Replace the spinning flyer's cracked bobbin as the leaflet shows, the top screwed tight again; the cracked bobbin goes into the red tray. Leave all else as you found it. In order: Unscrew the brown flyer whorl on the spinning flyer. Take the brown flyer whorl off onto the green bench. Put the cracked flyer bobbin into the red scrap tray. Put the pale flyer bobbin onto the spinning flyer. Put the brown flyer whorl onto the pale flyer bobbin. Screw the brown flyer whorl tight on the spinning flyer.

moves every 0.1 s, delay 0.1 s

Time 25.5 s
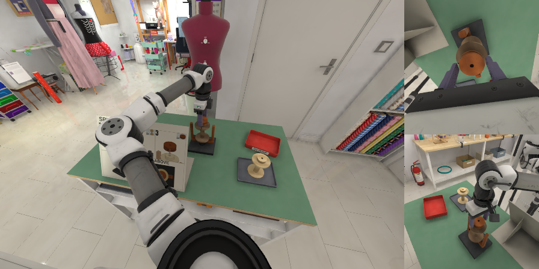C545 R498608384500600500548500588063e445567313

R500500500500562500500e500495499
R500500500500562500500
R500500500500561500500
R500501500500561500500
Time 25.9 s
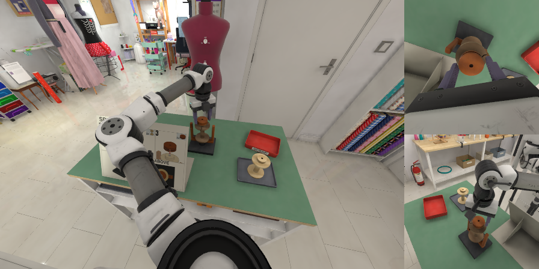C545 R498608384500600500598500521063e445567313

R500500500500549500460
R500500500500526500460
R500500500500508500460
R500500500500501500460
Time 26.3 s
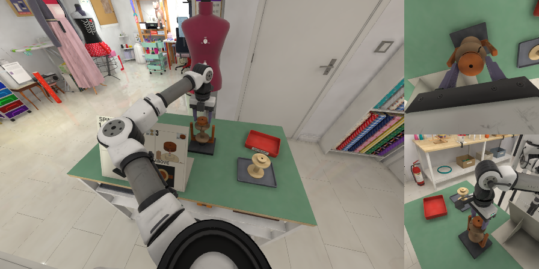C545 R498608384500600500597500477053e445568314

R501500500500500500490
R501500500500500500490
R501500500500487500490
R501500500500464500500
R501500500500446500500
